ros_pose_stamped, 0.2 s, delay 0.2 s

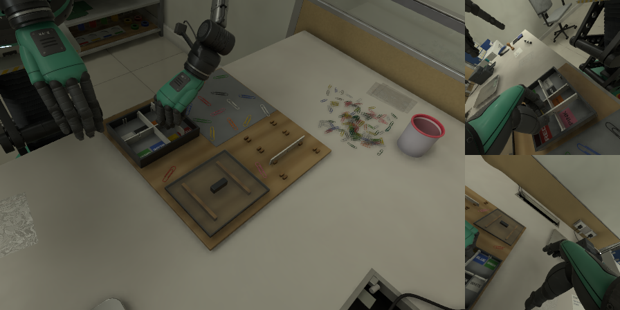R 430 9 207, 0 0 -100, 100 0 0, 96, tips 15 -12 123, 21 106 124, 4 106 125, -13 107 122, -28 104 102. L 404 209 51, -2 2 -100, -2 100 2, 0, tips 15 -40 124, 21 -54 124, 4 -54 122, -10 -40 66, -21 -39 60. Camera 892 -104 609, -43 49 -75, 64 76 13
right_pose: {position: {x: 0.4303, y: 0.0094, z: 0.2073}, orientation: {x: -0.707, y: -0.707, z: 0.000, w: 0.000}}
right_gripper: {position: 0.0960}
right_thumb: {thumb_x: 0.0149, thumb_y: -0.0120, thumb_z: 0.1231}
right_index: {index_x: 0.0211, index_y: 0.1056, index_z: 0.1242}
right_middle: {middle_x: 0.0039, middle_y: 0.1063, middle_z: 0.1253}
right_ring: {ring_x: -0.0126, ring_y: 0.1067, ring_z: 0.1216}
right_little: {little_x: -0.0282, little_y: 0.1043, little_z: 0.1022}
left_pose: {position: {x: 0.4036, y: 0.2095, z: 0.0507}, orientation: {x: 0.012, y: -1.000, z: -0.010, w: 0.008}}
left_gripper: {position: 0.0000}
left_thumb: {thumb_x: 0.0154, thumb_y: -0.0398, thumb_z: 0.1238}
left_index: {index_x: 0.0211, index_y: -0.0542, index_z: 0.1236}
left_middle: {middle_x: 0.0040, middle_y: -0.0536, middle_z: 0.1219}
left_ring: {ring_x: -0.0100, ring_y: -0.0401, ring_z: 0.0663}
left_little: {little_x: -0.0213, little_y: -0.0390, little_z: 0.0601}

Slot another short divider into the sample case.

right_pose: {position: {x: 0.4305, y: 0.0092, z: 0.2071}, orientation: {x: -0.707, y: -0.707, z: 0.000, w: 0.000}}
left_pose: {position: {x: 0.4040, y: 0.2110, z: 0.0483}, orientation: {x: 0.019, y: -1.000, z: -0.011, w: 0.015}}
left_thumb: {thumb_x: 0.0166, thumb_y: -0.0475, thumb_z: 0.1208}
left_index: {index_x: 0.0211, index_y: -0.0508, index_z: 0.1222}
left_middle: {middle_x: 0.0042, middle_y: -0.0510, middle_z: 0.1207}
left_ring: {ring_x: -0.0103, ring_y: -0.0401, ring_z: 0.0666}
left_little: {little_x: -0.0209, little_y: -0.0390, little_z: 0.0603}
